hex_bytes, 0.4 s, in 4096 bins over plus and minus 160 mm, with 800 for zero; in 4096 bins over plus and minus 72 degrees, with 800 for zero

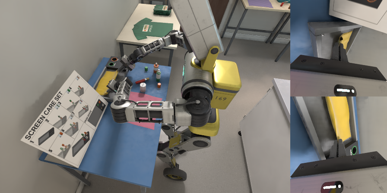R -194 797 917, -73 68 -6, -68 -71 15, 2. L -242 797 703, -65 69 32, -68 -72 15, 2. Base. Camera 839, 0 77 64, 100 0 0

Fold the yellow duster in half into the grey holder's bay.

8067137E47C28007F1FFF7F97167E67CF80E805FFF800800800
